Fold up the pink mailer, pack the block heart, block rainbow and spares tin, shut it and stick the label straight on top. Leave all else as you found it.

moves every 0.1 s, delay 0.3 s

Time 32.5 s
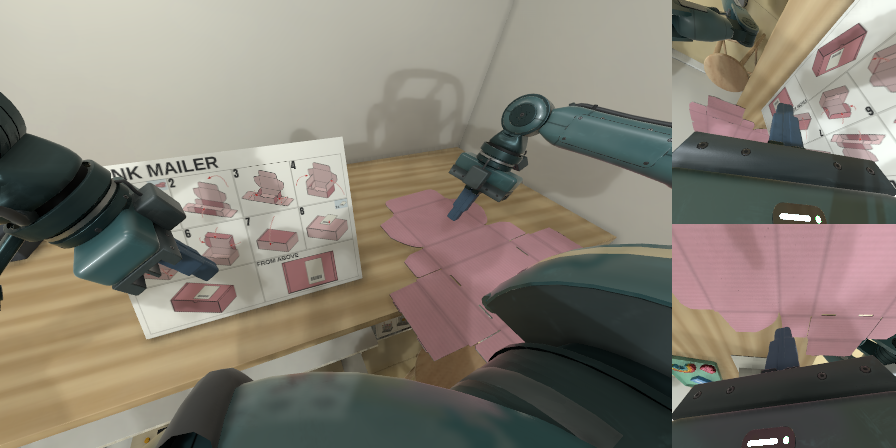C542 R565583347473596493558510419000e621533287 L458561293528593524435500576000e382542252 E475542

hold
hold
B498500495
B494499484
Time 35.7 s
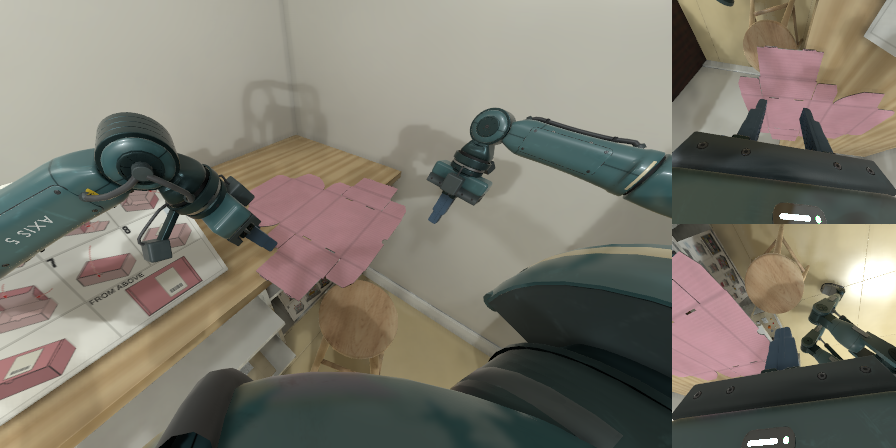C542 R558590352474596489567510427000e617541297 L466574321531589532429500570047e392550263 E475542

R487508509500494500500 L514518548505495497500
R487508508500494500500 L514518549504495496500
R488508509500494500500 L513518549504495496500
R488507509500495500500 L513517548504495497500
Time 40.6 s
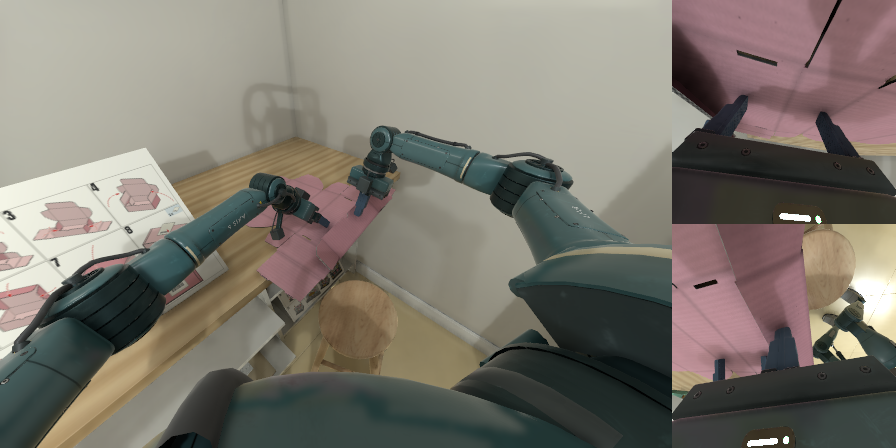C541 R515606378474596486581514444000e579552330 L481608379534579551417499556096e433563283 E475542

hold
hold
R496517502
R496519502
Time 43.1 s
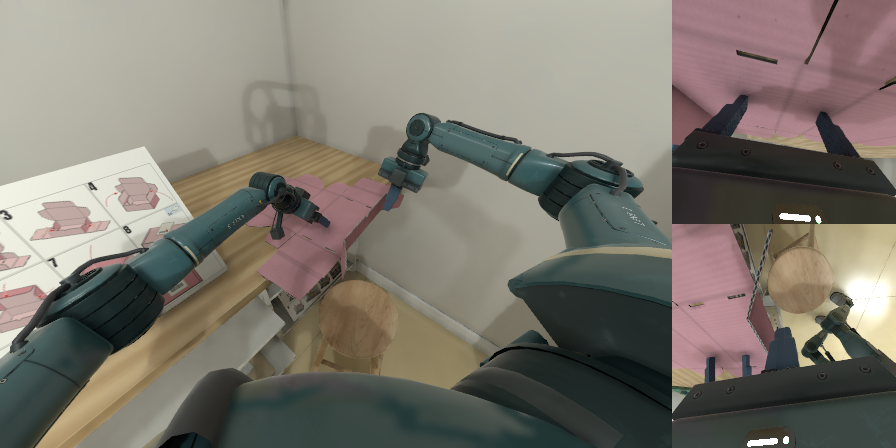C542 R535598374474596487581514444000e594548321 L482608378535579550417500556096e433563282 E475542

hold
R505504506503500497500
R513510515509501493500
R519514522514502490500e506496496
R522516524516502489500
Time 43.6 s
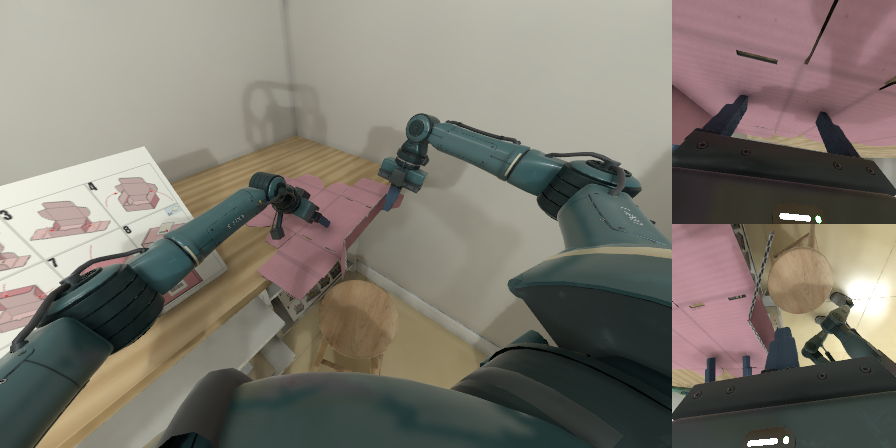C542 R535599375474596486581514444000e594549321 L482608378535579550417500556096e433563282 E475542

R519514526514502490500
R513512528512502492500
R504508531508501495500
R495504533503501497500
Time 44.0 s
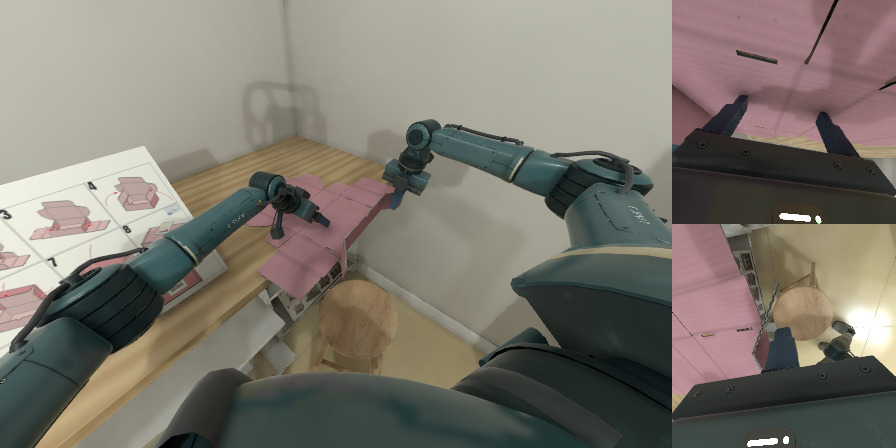C542 R543604384488599507582514445000e595547320 L482608378535579550417500556096e433563282 E475542

R484501531498500497500
R474501523494500494500
R468501512490500494500
R464501502486500495500
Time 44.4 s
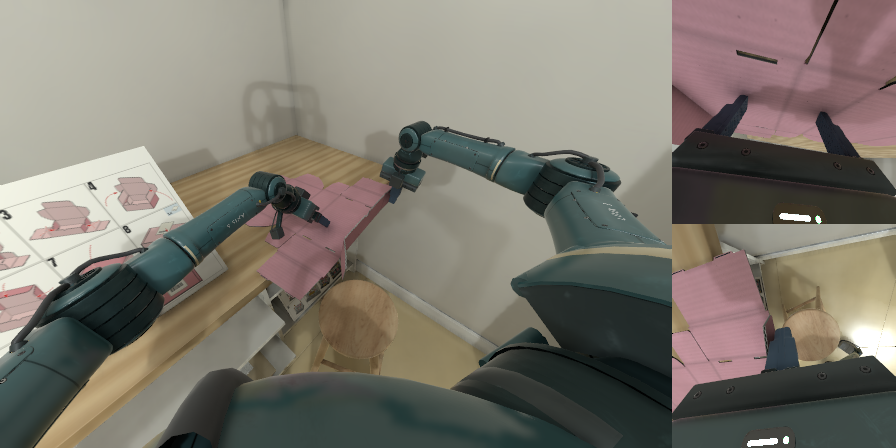C542 R543606396495599515582513445000e590549324 L482608378535579550417500556096e432563282 E475542

R466501491483500496500
R467502480482499498500
R478501473482501498500
R490501468482502498500
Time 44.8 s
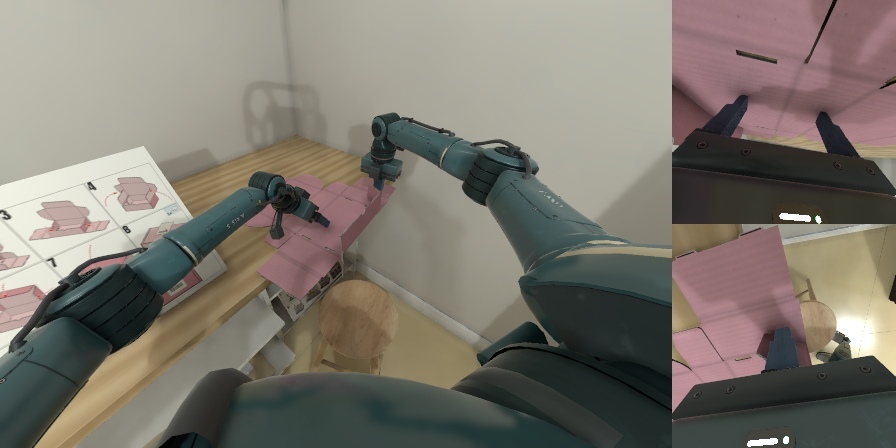C542 R531606400503600499583497444000e567548333 L481608378534579550417500556096e432563282 E475542

R500502468486501497500e507502499
R509502471491501496500
R511502480
R506501491498500499500
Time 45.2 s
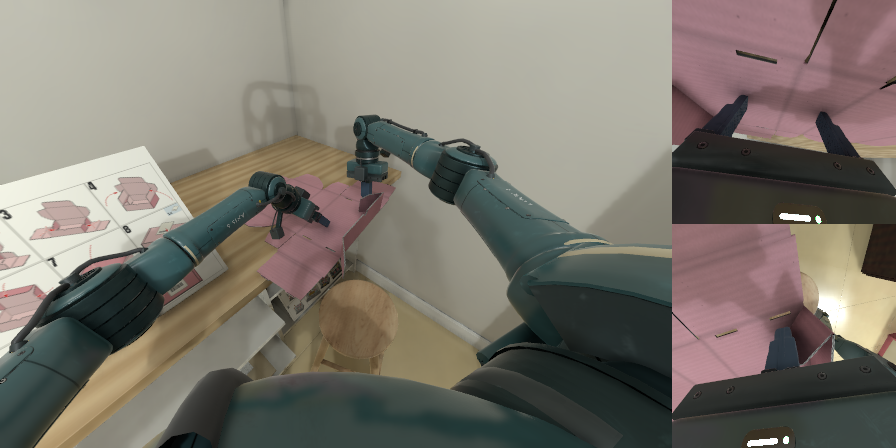C542 R523606388506596474581480445000e553549335 L482608378535579550417500556096e433563282 E475542

R502501498
hold
hold
R494502518503500502540
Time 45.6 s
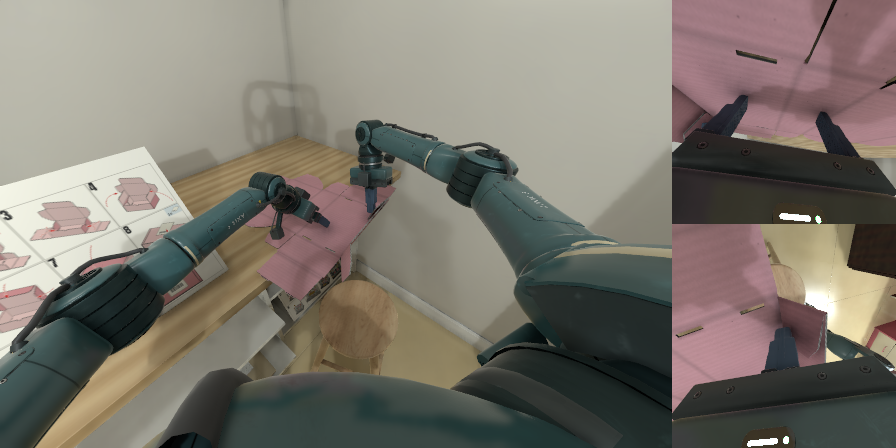C542 R526606381509595469580475446000e561550334 L482608378535579550417500556096e433563282 E475542

R489502534508499504540
R495501540513498504540
R507499537517498503537
R514488528517499502500
R515475517514499502500
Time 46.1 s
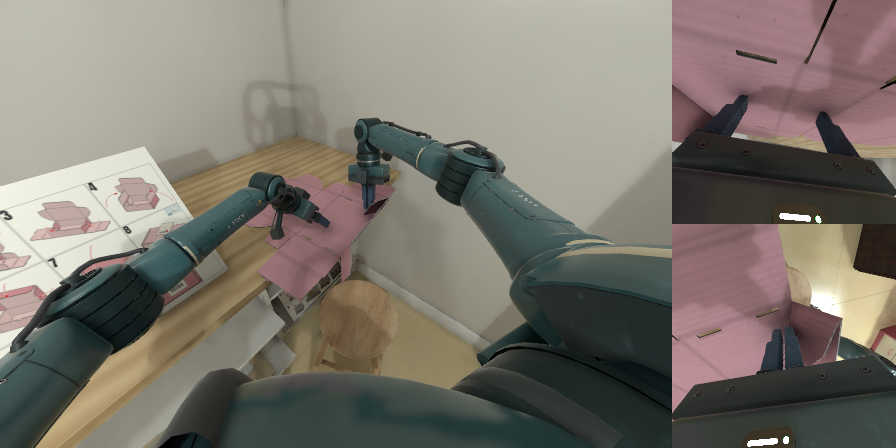C542 R524606387507596474581479446009e554549335 L482608378535579550417500556096e433563282 E475542

R511464504510500503500e536485496
R508461493505500504500e534482494
R503474477496500506500
R500490463487500509500
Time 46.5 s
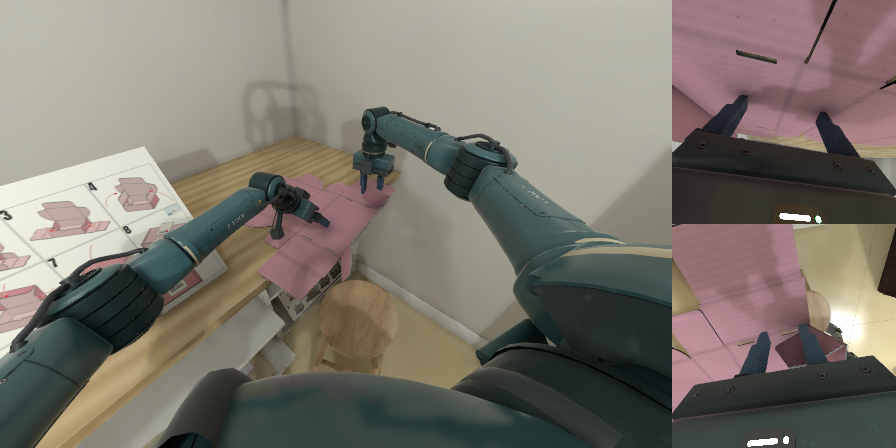C542 R528601398504600495583495445045e561546335 L482608378535579550417500556096e433563282 E475542

R498498456483500511500
R497500456483500511500
R495506465484499510500
R494515477485499510500
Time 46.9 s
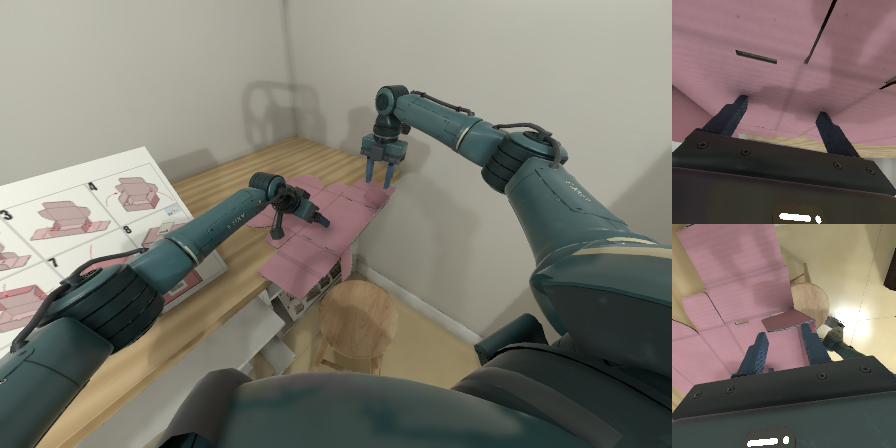C542 R530589390495600493583500444046e574542332 L482608378535579550417500556096e433563282 E475542

R492527491486500509500
R491533502488500507500
R493524504493500504500
R497510502
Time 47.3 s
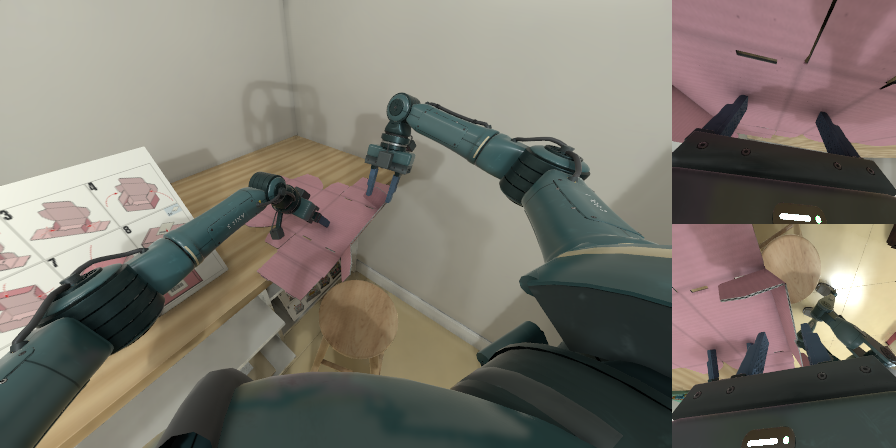C542 R528590375482595473583501445046e581547329 L482608378535579550417500556096e433563282 E475542

hold
hold
R501502501500500500460 L502492497501500502500
R501502501500500500460 L503474492503501503500
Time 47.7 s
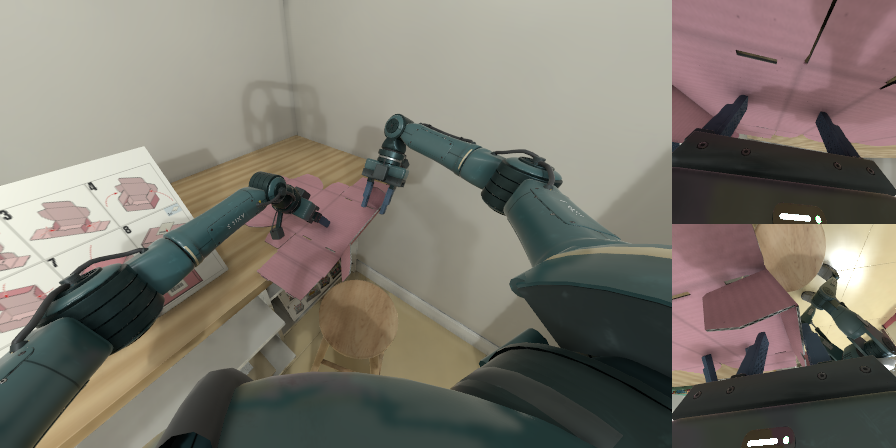C542 R525600375474588461583500444046e576551330 L482608378535579550417500556096e433563282 E475542

R500500500500500500460 L505460484507501505500
R499499500500500500467 L506462474510500506500
L507464470512500507500
L507465469512500508500e477493493
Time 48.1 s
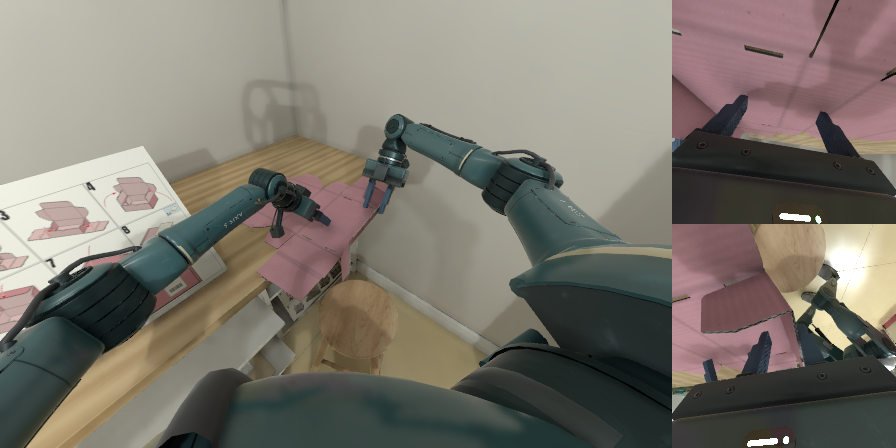C542 R526600374474588461583500444033e576551329 L482603376533579552418498557096e429561281 E475542

L507464469512500508500e482490495
L507466472511500507500e487489497
L504479482507501504500
L501493494
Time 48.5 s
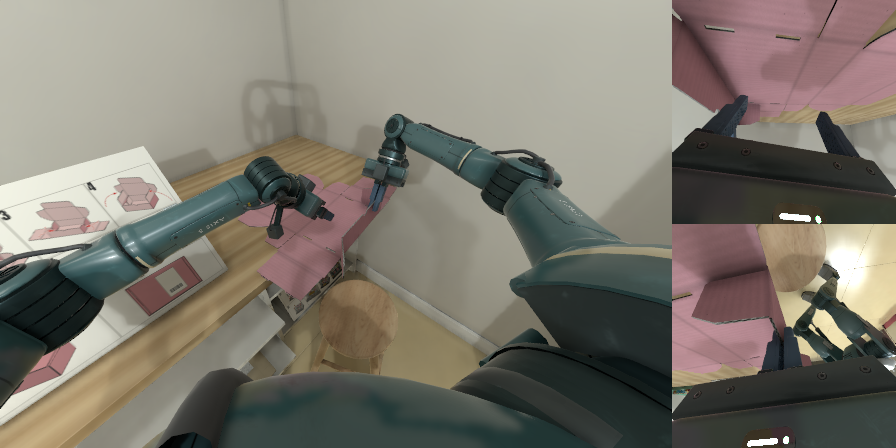C542 R525600375474588461583500444003e576551330 L485588364525573564419480555096e417557279 E475542

hold
hold
hold
hold
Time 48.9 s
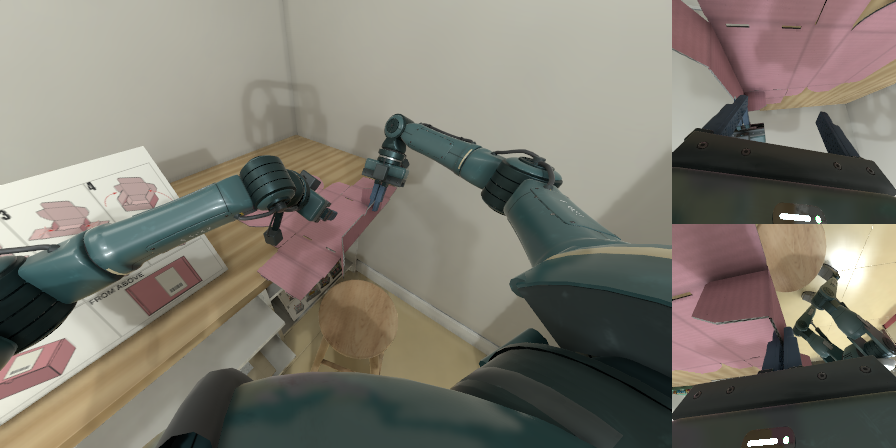C542 R525600375474588461583500444003e576551330 L487578356521567571421469553096e413554278 E475542

R500500500
hold
R500499499
hold
R500500500
hold
R500503499502500503500 L497499498500499498460
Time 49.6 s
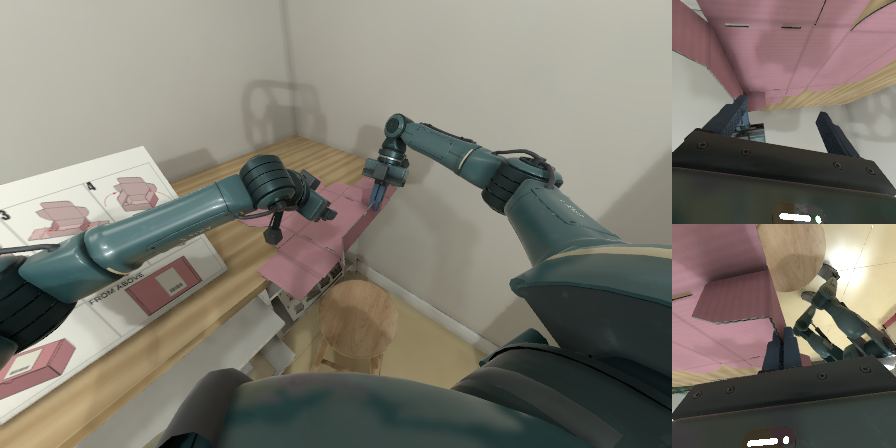C542 R525600374474588461583500444003e576551330 L487578356522567571421469553096e413554278 E475542

R499508497506501509500 L490498495501498493460
R499512496509501514500 L485497493502498489460
R498513496510501516500 L483497492502498487461
R497512496509501516500e529506481 L484497492501498488500
R497512496509502516500 L484496493501497488500
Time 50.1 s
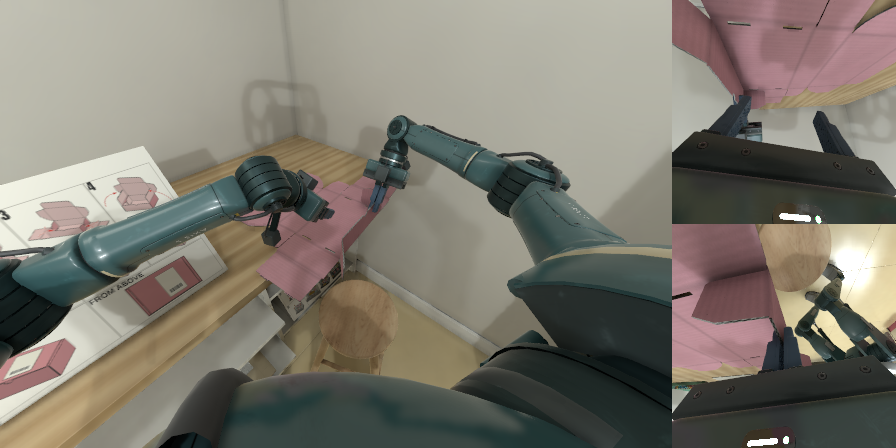C542 R525601374471588463583504444003e580553328 L486578356522567571420471553087e411556276 E475542

R497512497510502515500 L484496493502497488500
R496511498510501515500 L483497493502498488500
R494510498510501515500 L483497493502498488500
R494510498510501515500 L483497493502498488500
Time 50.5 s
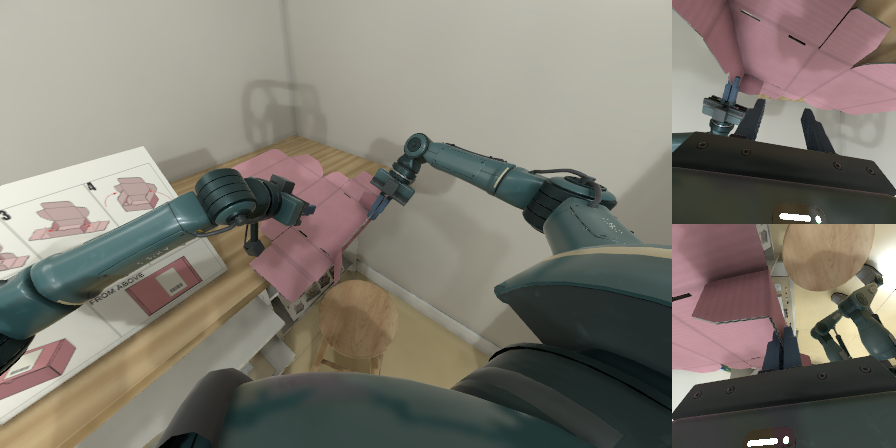C542 R525606373451584478578531445003e593556320 L479577352531560574414484549051e402562269 E475542

R494509498510501515500 L483496493502498488500
R494509499510501515500 L483496492501498488500
R493508499510500515500 L483496492501498488500
R493507500510501515500 L483496493502497488500
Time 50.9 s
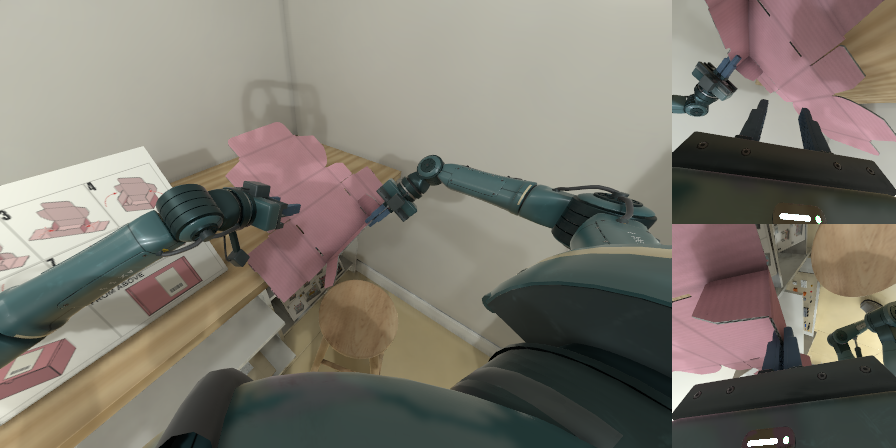C542 R523611372431572494565558452003e601558313 L471575349539550577411500545044e395567260 E475542

R493507500511501515500 L483497493502497488500
R492507499511501515500 L483497493502498487500
R492506499511501514500 L483496493502498487500e489505477
R492505500511500514500e496528487 L482496492502498488500
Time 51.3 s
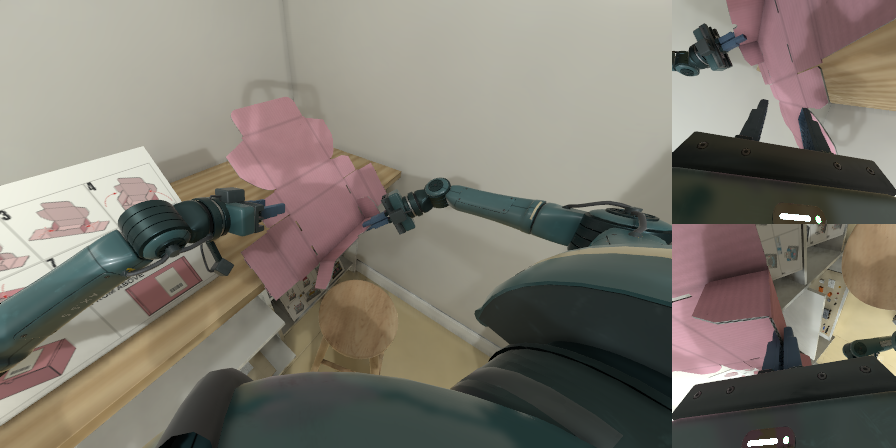C542 R520614371417556506550578461003e605562308 L464573345545541580411515542044e389572251 E475542

R495503500509500511500 L486496494501498491500
R498502500505500506500 L493499497
hold
hold
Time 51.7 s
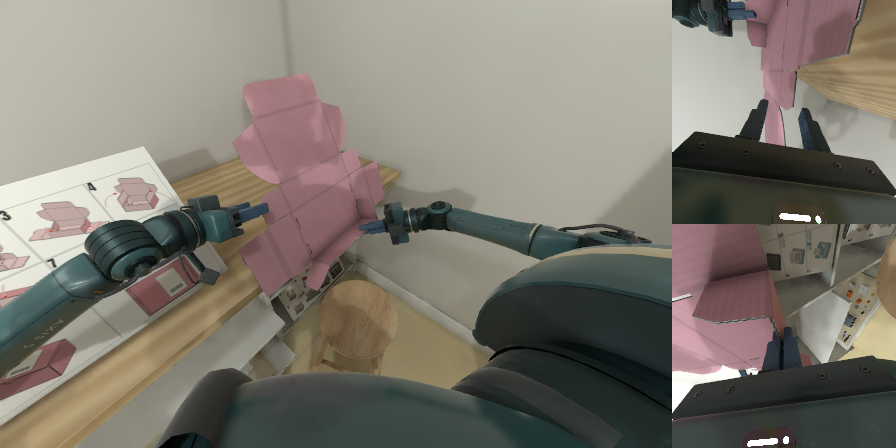C542 R517617371408536515531592475003e605570303 L457571342548530582413530540044e385575241 E475542

hold
hold
L512501514498506496496
L525501527497511493500
L532500536497515495500
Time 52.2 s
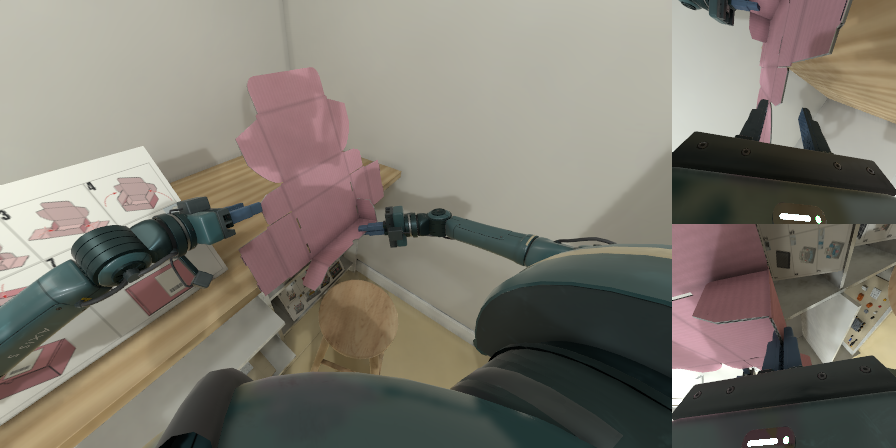C542 R517617371406530517527594479003e604573301 L455571341549528583414533539044e384575239 E475542

L531500537498515498500
L526498532500512499500
L520500522500507500500
L511499512500503500500
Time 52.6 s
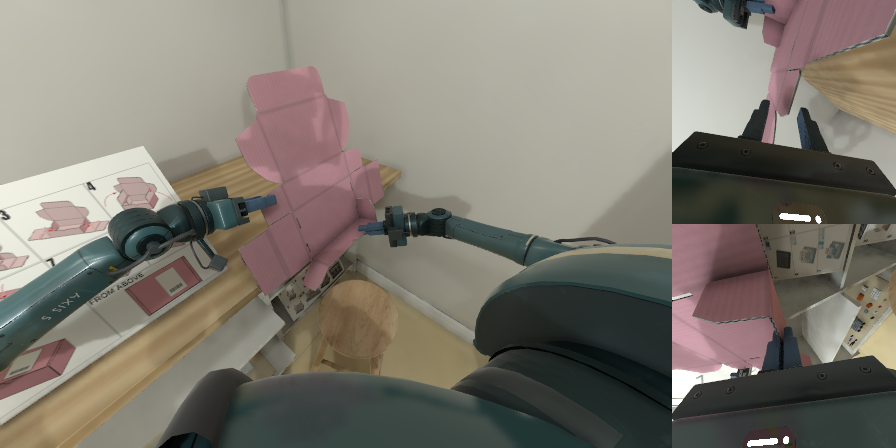C542 R517617371406530517527594479003e604573301 L463571350561527574423540549040e388570250 E475542

hold
hold
hold
hold
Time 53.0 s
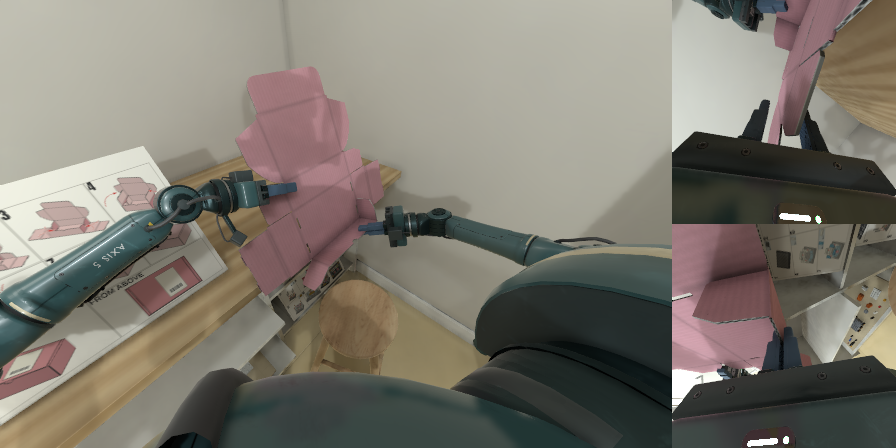C542 R517617371406530517527594479003e604573301 L472571361570527566429541558040e396568261 E475542

L500501500500500500460
hold
hold
hold
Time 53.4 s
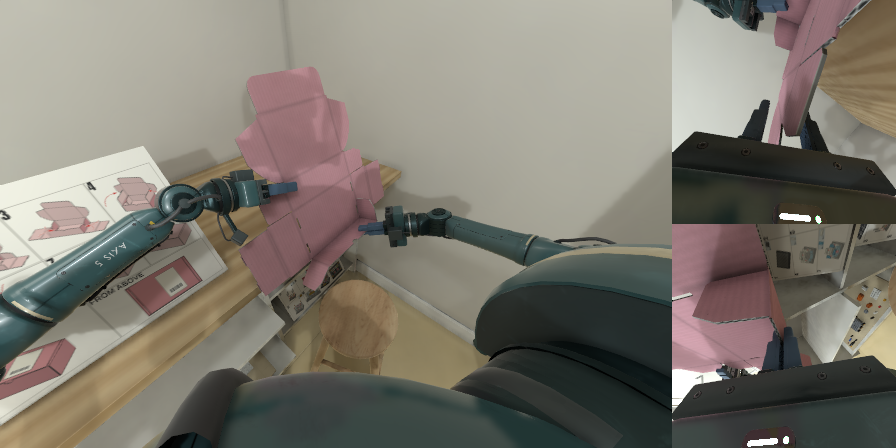C542 R517617371406530517527594479003e604573301 L472570361570527566429541558040e396568261 E475542

hold
hold
hold
hold
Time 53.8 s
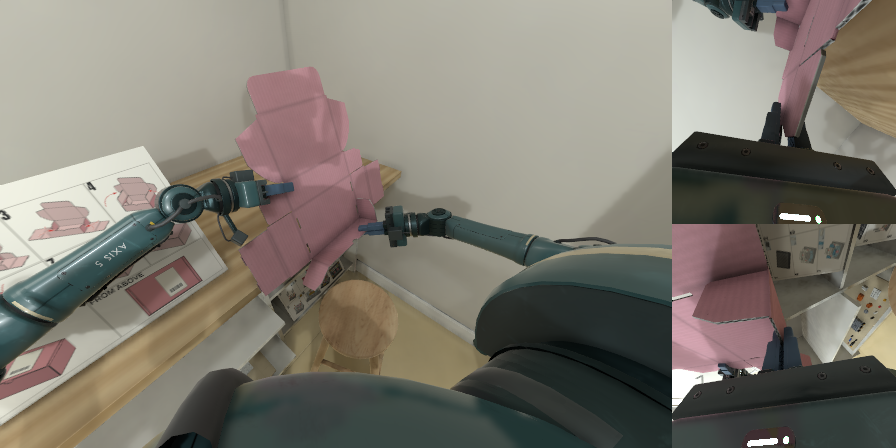C542 R517617371406530517527594479003e604573301 L472571361570527566429541558007e396568261 E475542

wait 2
R506490488496503496500 L501495496502503502500
R513480476492505491500 L502490492503505504500
R515475471489505488500 L502489490504505504500
R513477472487504487500 L501492492504505504500
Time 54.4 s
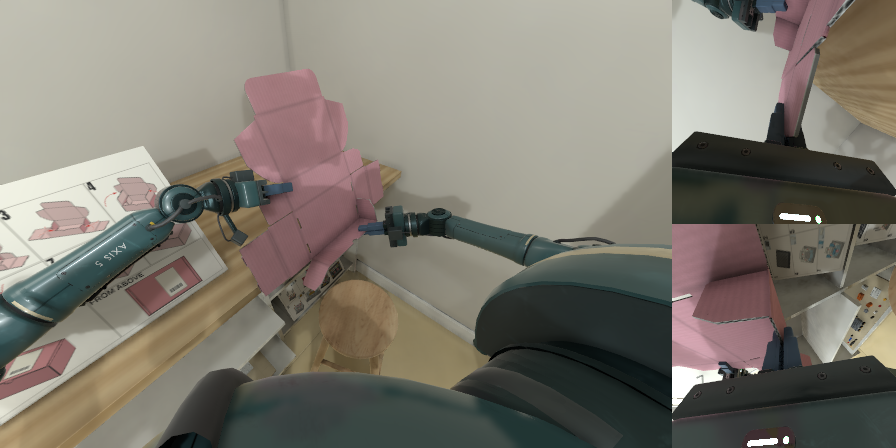C542 R517617371406530516527594479003e604574301 L472571361570527566429541558002e396568261 E475542

R512477474486504487500 L501494494504505504500
R512476474486503487500 L502495493505505505500
R511476476486503487500 L503497493506504505500
R510476477485503487500 L503498494506504506500
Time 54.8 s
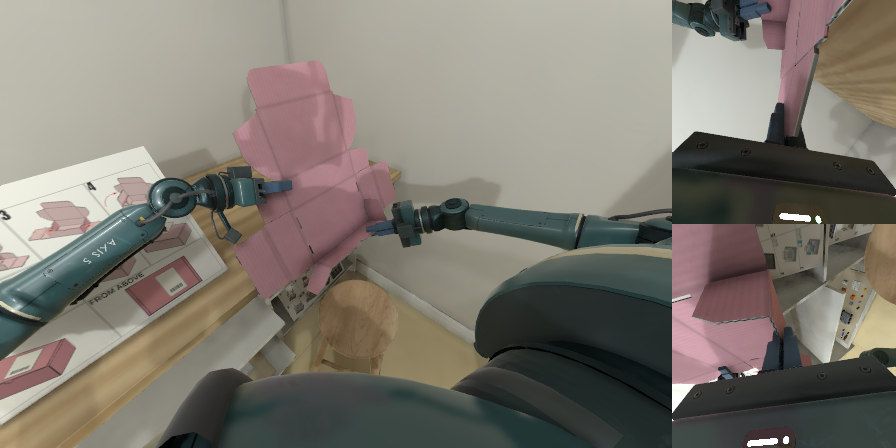C542 R522609362412545519537586466003e615553298 L472567358573527563431535564002e395567260 E475542

R509477478485503488500 L504500494505504505500
R509478479485503488500 L505500494505504505500
R508477480485503488500 L506501493506504505500
R507477481485503489500 L507502492506504505500
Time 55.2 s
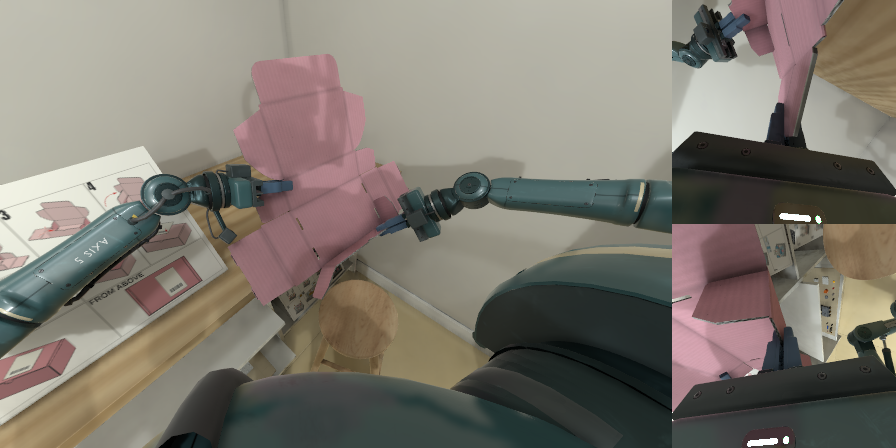C542 R527597351426566513551567445003e619537293 L474565354576528559435526571002e394567260 E475542

R506478481484503489500 L508503491506504505500
R506479482484503489500 L508504490505504505500
R506479483484503490500 L509505490505504504500
R507479484484503490500 L511505489505504504500
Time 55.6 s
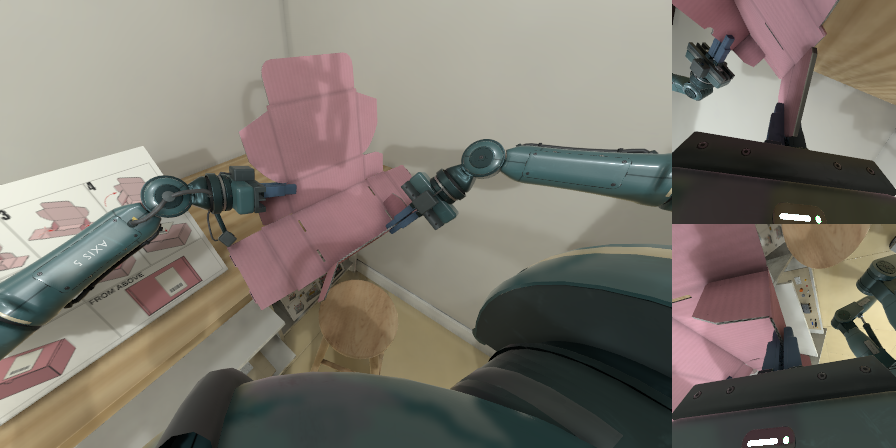C542 R531588343440580501557543430003e619533292 L477566351578528556438517577002e394568259 E475542

R508477481484504490500 L513503486506505504500
R508478480485504491500 L514501484505506504500
R506486486490503494500 L510500488
R503494495 L504500495502502501500
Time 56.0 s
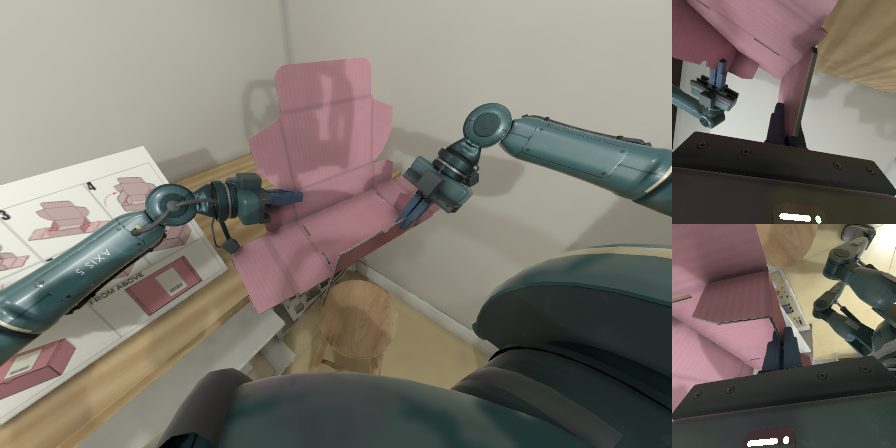C542 R534578335453587486557517419003e617541296 L481567346579529554442508581002e394568259 E475542

hold
L500500501501500501500
hold
L500500500
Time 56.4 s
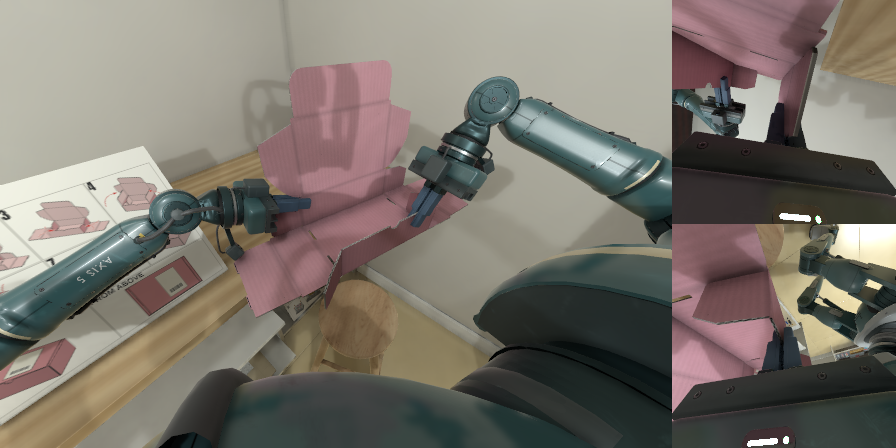C542 R536572330461589475553500415003e615546300 L485568342581529551446503584002e394569258 E475542

hold
B500501501
B499503501
B499506502
B498508503
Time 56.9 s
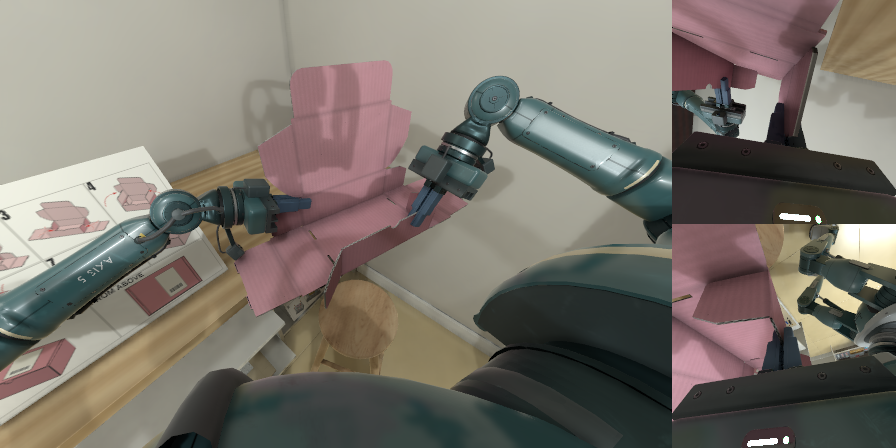C542 R536572330460588475553500415003e615546300 L485568342581529551446502584002e394569258 E475542

B497510504
B497512505
B496514506
B496516506
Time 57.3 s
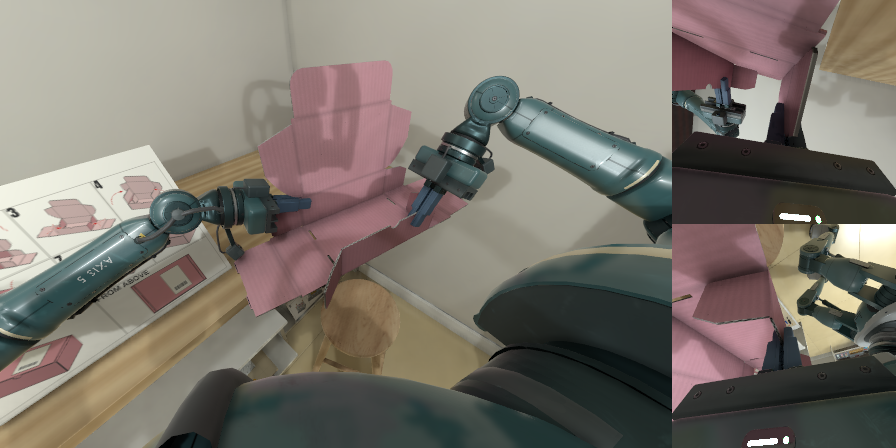C542 R536572330460588475553500415003e614546300 L485568342581529551446502584002e393569258 E475542

B495519507
B494521508
L499500500 B494523509
B493524510
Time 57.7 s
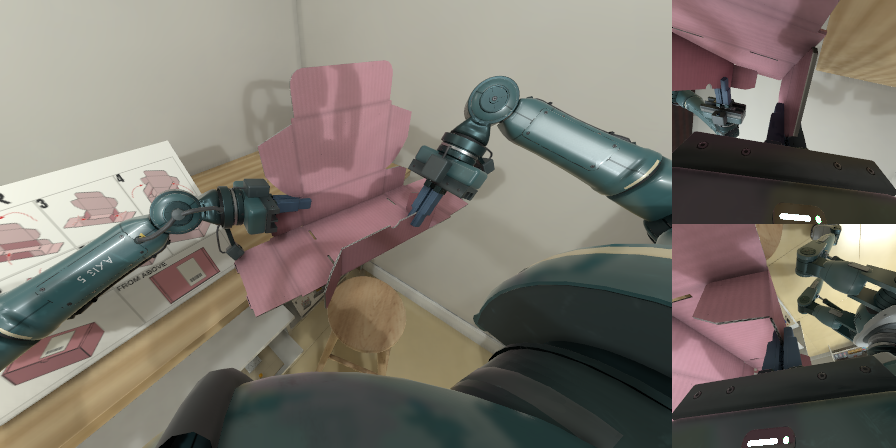C542 R536572330460588475553500415003e615546300 L485568342581529551446502584002e394569258 E475542

B493526510
B492528511
B492529511
B492531512
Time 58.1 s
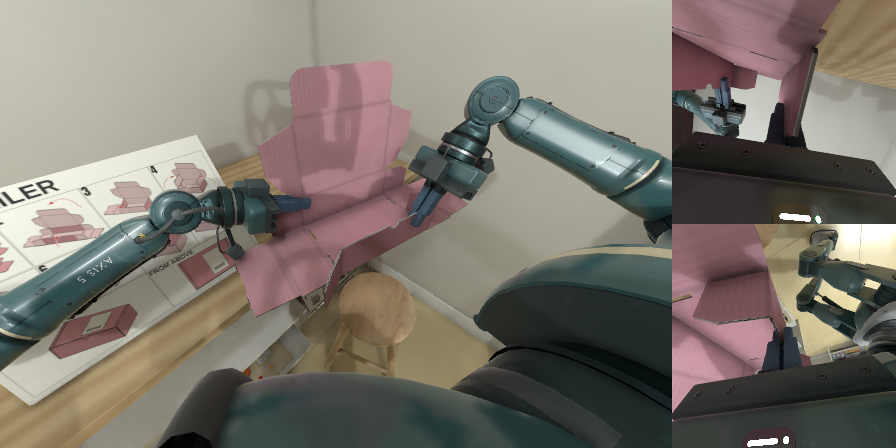C542 R536572330460588475553500415003e615546300 L485568342581529551446502584002e394569258 E475542

B491533513
B490534514
B490535514
B490536514
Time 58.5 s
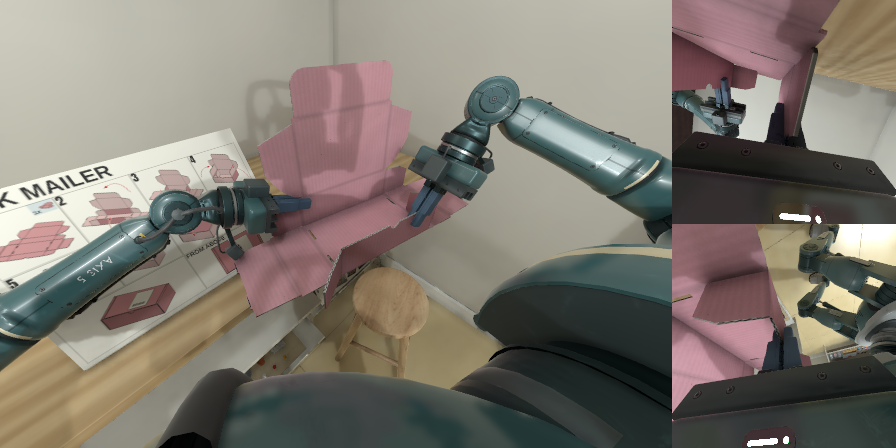C542 R536572330460588475553500415003e614546300 L485568342581529551446502584002e394569258 E475542

B490538514
B490538515
B489539515
B489539516
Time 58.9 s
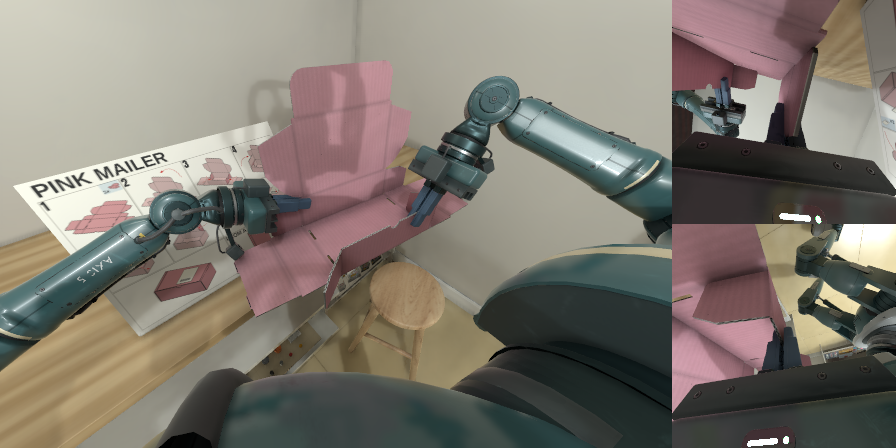C542 R536572330460588475553500415003e614546300 L485568342581529551446502584002e394569258 E475542

B488541516
B489541516
B489541516
B488541516
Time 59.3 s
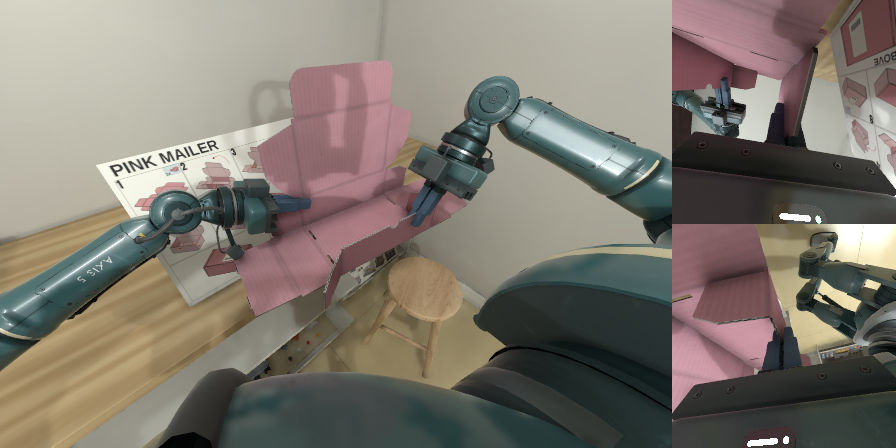C542 R536572330460588475553500415003e614546300 L485568342581529551446502584002e394569258 E475542

B488541516
B489541516
B489542516
B488541516
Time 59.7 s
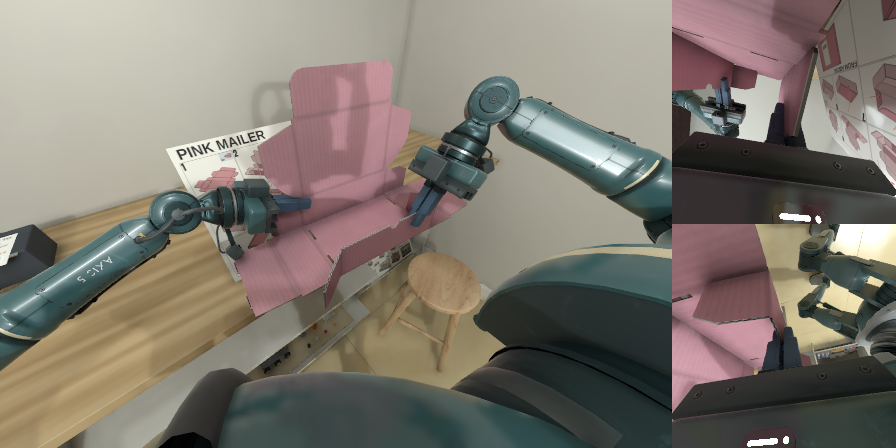C542 R536572330460588475553500415003e615546300 L485568342581529551446502584002e394569258 E475542

B488540516
B489540516
B489539515
B489538515
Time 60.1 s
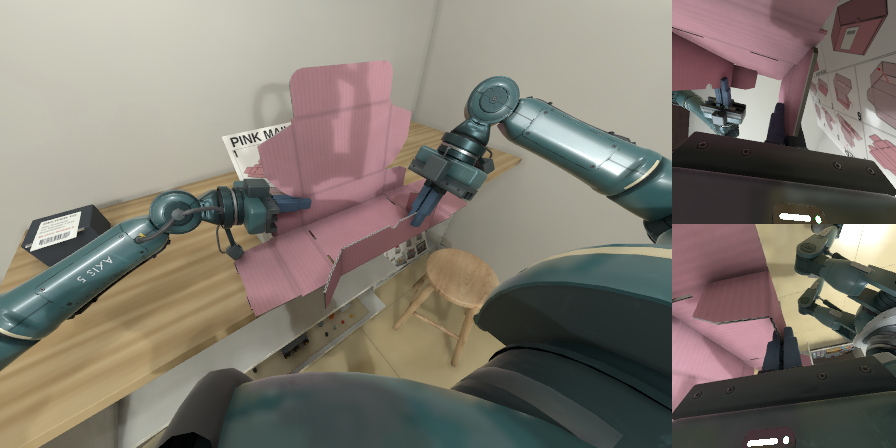C542 R536572330460588475553500415003e615546300 L485568342581529551446502584002e394569258 E475542

B490537515
B490537514
B490536514
B491534513
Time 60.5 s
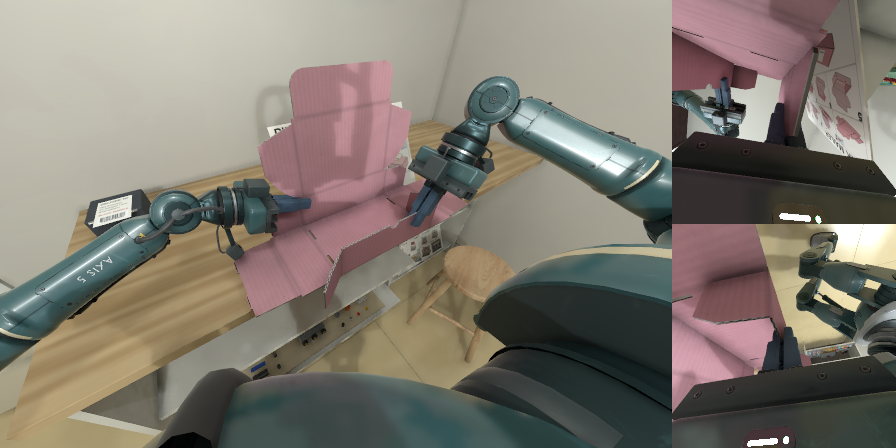C542 R536572330460588475553500415003e615546300 L485568342581529551446502584002e394569258 E475542

B491533513
B491532512
B492530512
B493528511
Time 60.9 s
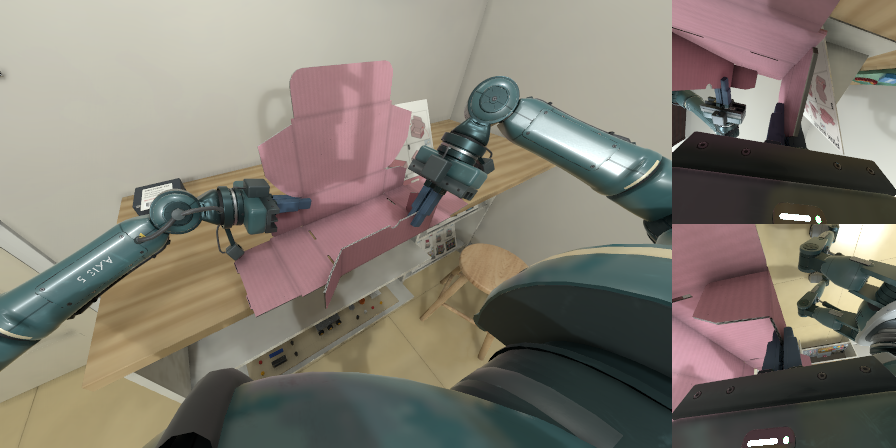C542 R536572330460588475553500415003e615546300 L485567342581529551446502584002e394569258 E475542

B493526511
B493525510
B493523509
B494521508
